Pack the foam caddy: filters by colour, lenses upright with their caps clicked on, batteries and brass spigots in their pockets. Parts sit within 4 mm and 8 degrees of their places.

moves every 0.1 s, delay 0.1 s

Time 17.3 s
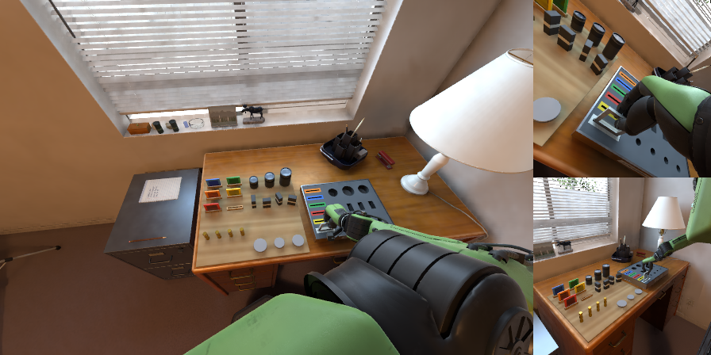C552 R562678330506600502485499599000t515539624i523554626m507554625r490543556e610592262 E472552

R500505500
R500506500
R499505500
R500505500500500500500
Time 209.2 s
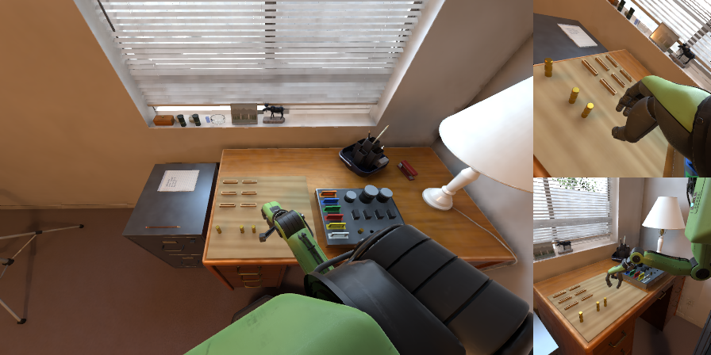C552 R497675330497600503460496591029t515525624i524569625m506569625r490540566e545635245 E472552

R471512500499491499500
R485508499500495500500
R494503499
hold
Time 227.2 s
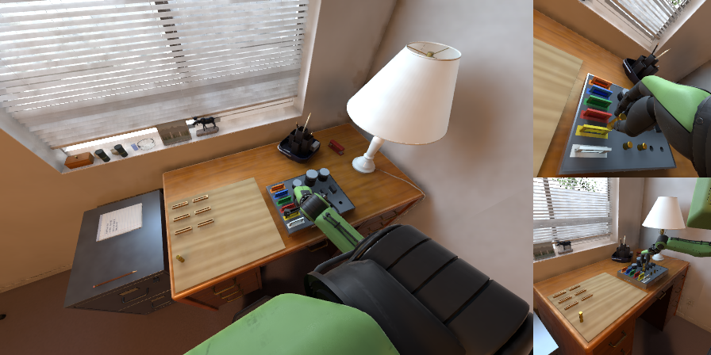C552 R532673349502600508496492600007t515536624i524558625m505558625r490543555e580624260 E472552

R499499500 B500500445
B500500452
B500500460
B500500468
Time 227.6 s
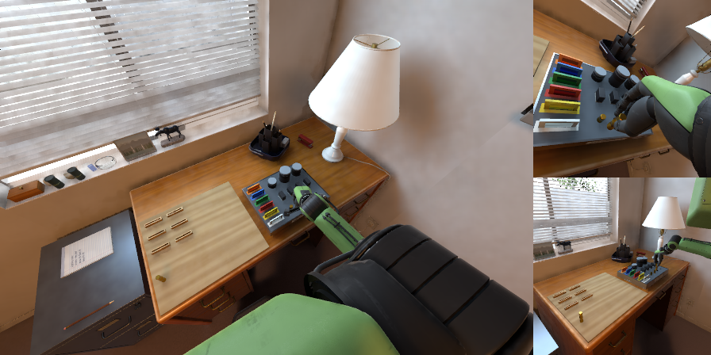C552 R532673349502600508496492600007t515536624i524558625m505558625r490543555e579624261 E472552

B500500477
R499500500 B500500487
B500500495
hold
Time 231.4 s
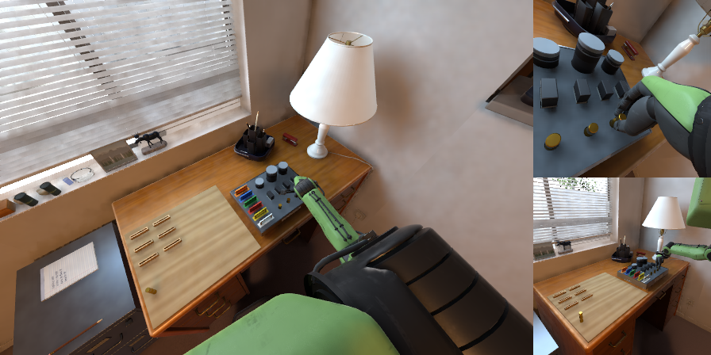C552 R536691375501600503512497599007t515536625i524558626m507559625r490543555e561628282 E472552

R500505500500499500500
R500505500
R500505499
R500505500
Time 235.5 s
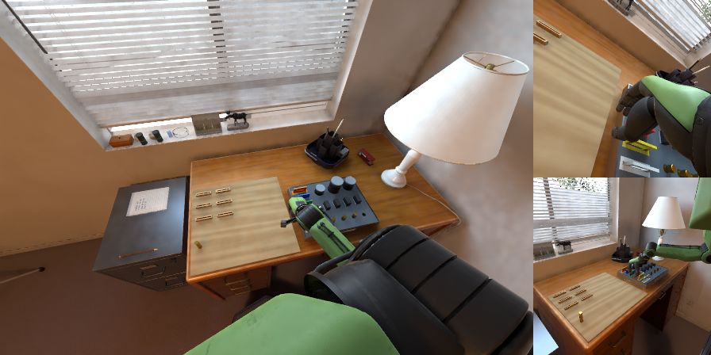C552 R528683342500600502491498600029t515524625i524569626m507569625r490540566e573628256 E472552

B500500584
B500500584
B500500584
B500500583
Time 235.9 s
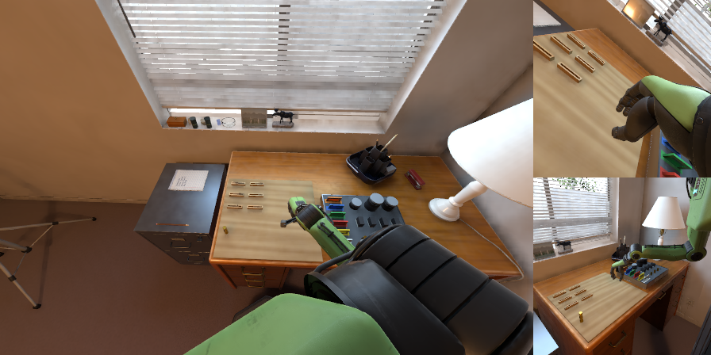C552 R528683342500600502491498600029t515524625i524569626m507569625r490540566e572628258 E472552

B500500579
B500500577
B500500573
B500500568
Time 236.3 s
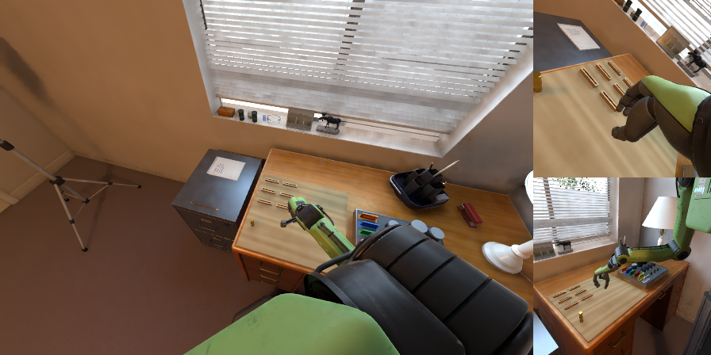C552 R528683342500600502491498600029t515524625i524569626m507569625r490540566e573628256 E472552

B500500563
B500500557
B500500551
B500500544
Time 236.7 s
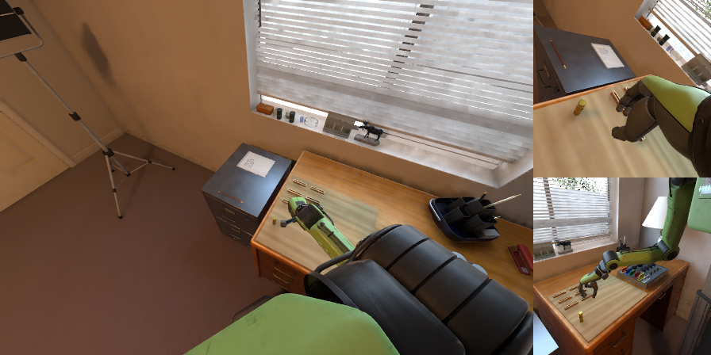C552 R528683342500600502491498600029t515524625i524569626m507569625r490540566e572628257 E472552

R501500499 B500500537
B500500530
B500500522
B500500514
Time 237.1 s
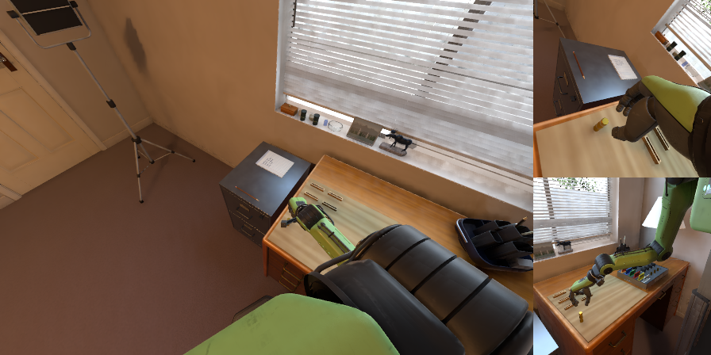C552 R528683342500600502491498600029t515524625i524569626m507569625r490540566e573628256 E472552

R501500500
hold
hold
hold
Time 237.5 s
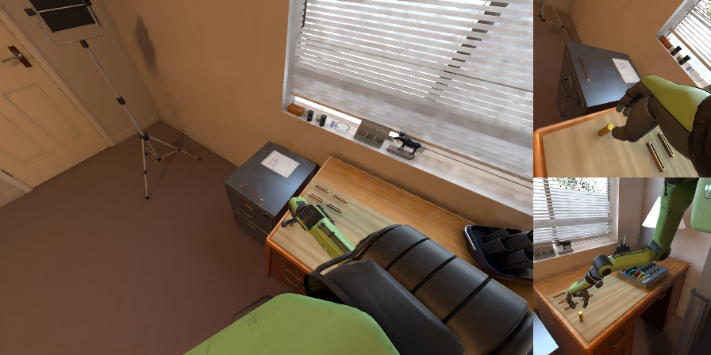C552 R529683342500600502491498600029t515524625i524569626m507569625r490540566e573628256 E472552

hold
R500509500499500500500
R501518500
R501523500499500500500
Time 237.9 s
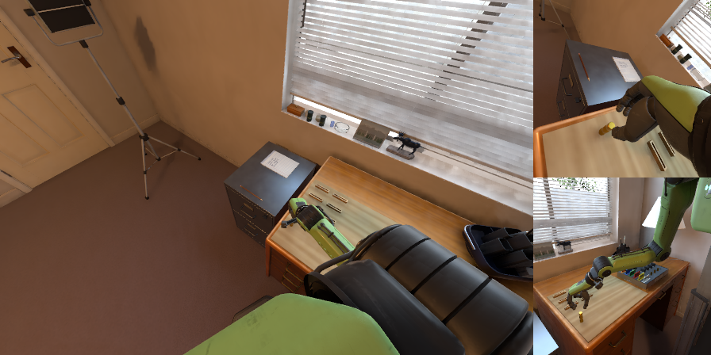C552 R529687342500600501491499600029t515524625i524569626m507569625r490540566e572628256 E472552

R501522500499499500500t500506500i500495500m500496500
R500517500t500507500i500494500m500495500
R500511500t500507500i500494500m500495500
R500506500500500500500t500506500i500494500m500495500
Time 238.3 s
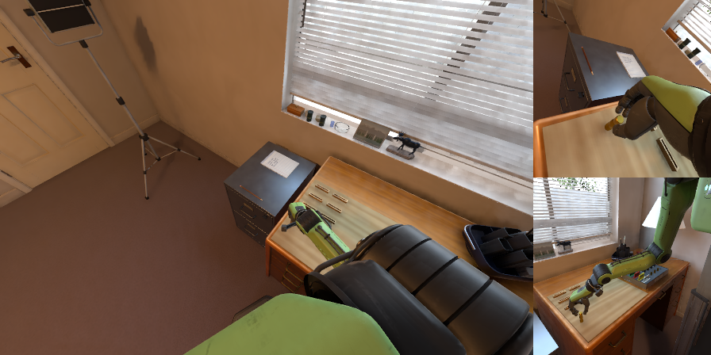C552 R529695341500600500490500600018t515531625i524563626m507564625r490540566e569629255 E472552

Rt500506500i500494500m500495500
Rt500506500i500494500m500495500
Rt500501499i500498499m500495500
Rt501503499i499497499m500499500
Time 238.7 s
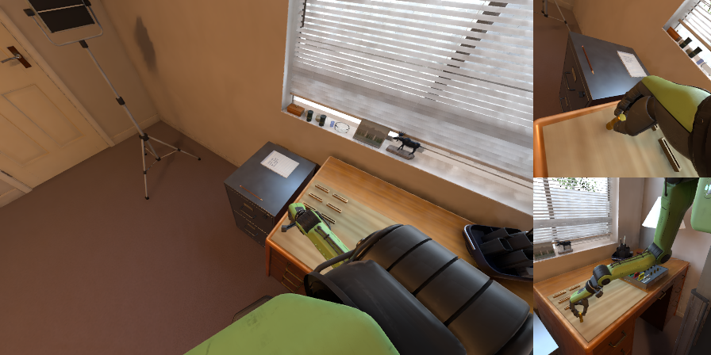C552 R529695342500600500490500600010t514534625i524558626m507559626r490540566e569630256 E472552

Rt501510497i499495498m499498498r500500499
Rt502515496i499493498m499496498r500500497
Rt502516495i499492498m500495498
R500499500i498491497r500500497
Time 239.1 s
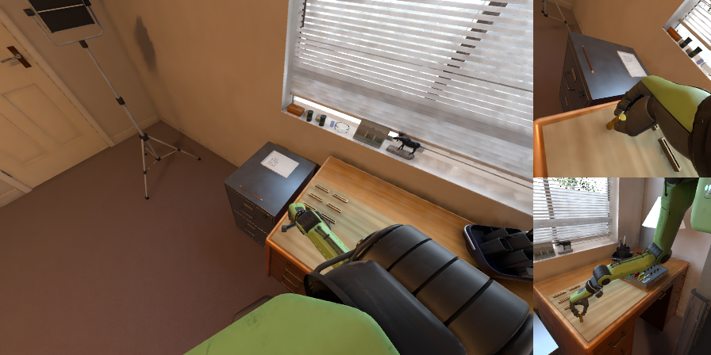C552 R529695342500600500490500600007t514536625i525558626m506559625r490540564e569630256 E472552

R500494500m500494497r500500497
R500488501501500500500i497490496
R501479505503500500500t502515495r500500497
R502470509504500499500
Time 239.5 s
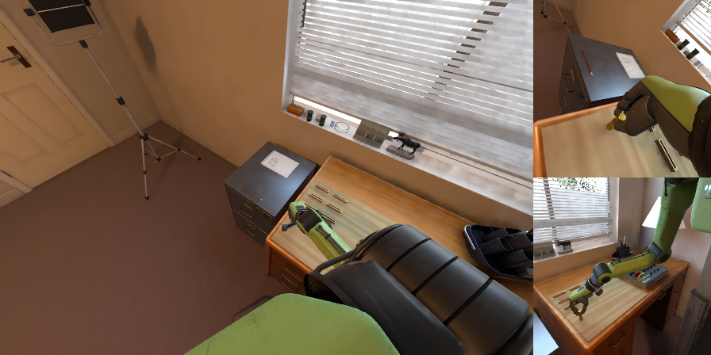C552 R529690342500600502490498600007t514536625i524558626m506558625r490540560e571629256 E472552

R502465513504501499500r500501497
R502464515504501499500t503516495
R503470514504502499500
R503479511503501500500r500501498
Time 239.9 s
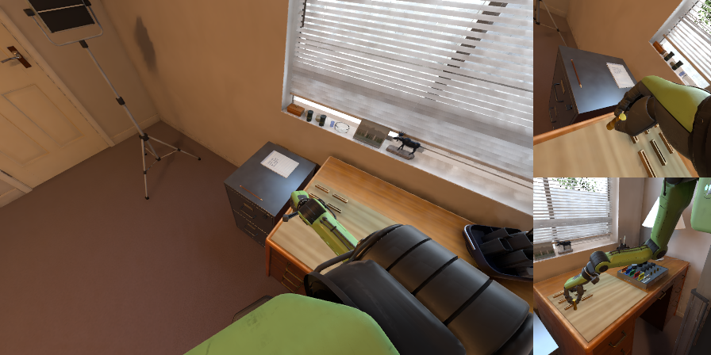C552 R531676348502600508492492599007t514536625i524558626m506559625r490541557e576626261 E472552

R501489506502501500500
hold
hold
R500500500
hold
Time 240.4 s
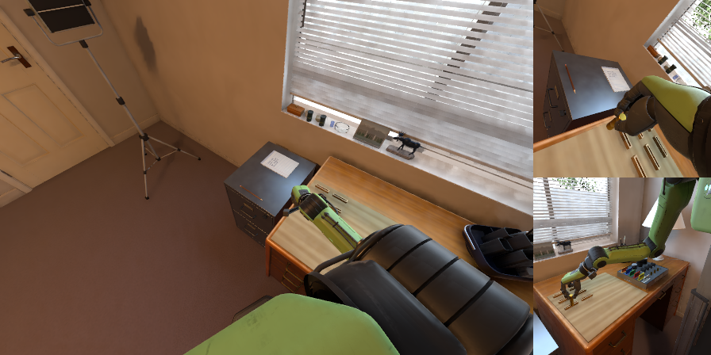C552 R531673350502600510493491599007t514536625i524558626m506559625r490542556e577625262 E472552

B500500497
B500500490
B500500481
B500500472
R501500499 B500500465
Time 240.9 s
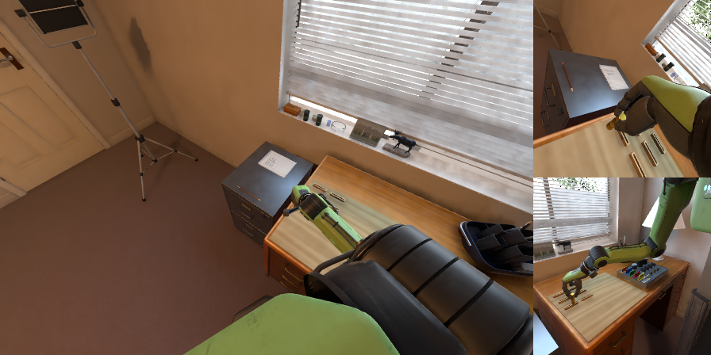C552 R531673350502600510493491599007t514536625i524558626m506559625r490542556e578625261 E472552

B500500458
B500500452
R500499500 B500500446
Rt504515495r500501500 B500500440
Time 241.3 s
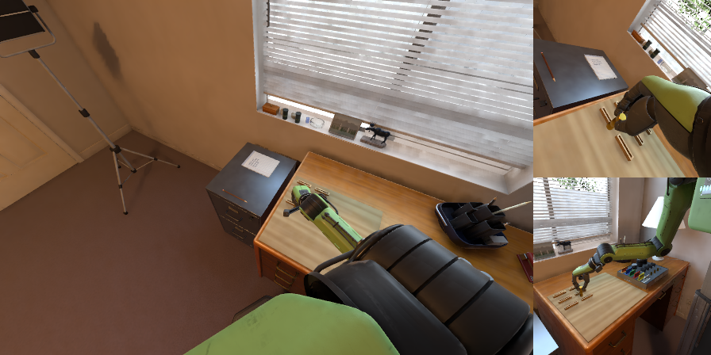C552 R531673350502600510493491599007t514536625i524558626m506559625r490542556e578625260 E472552

B500500434
B500500429
R501500499 B500500427
B500500423
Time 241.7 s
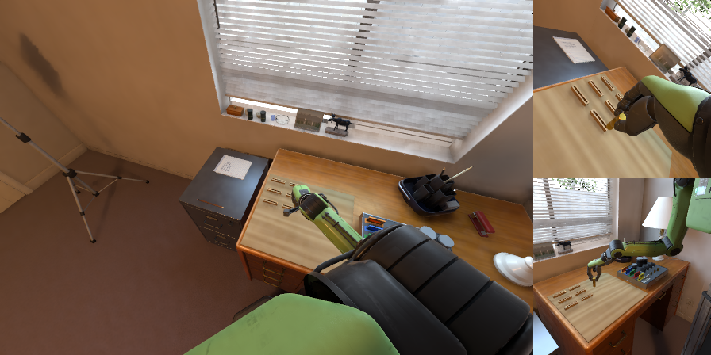C552 R531673350502600510493490599007t514536625i524558626m506558625r490543556e579625260 E472552

B500500419
R500499500 B500500418
B500500416
B500500416
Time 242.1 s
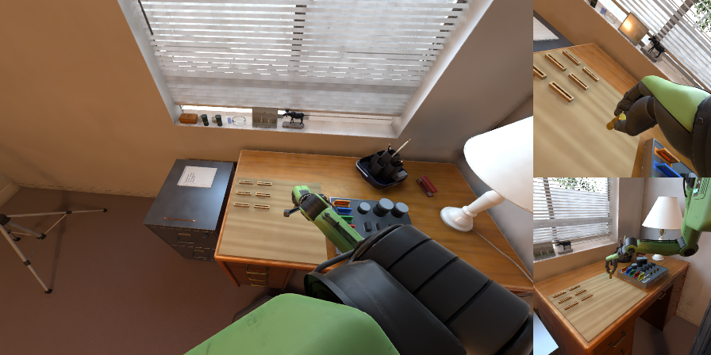C552 R532673350502600510493491599007t514536625i524558626m506558625r490543556e578625262 E472552

B500500416
B500500418
B500500419
B500500421
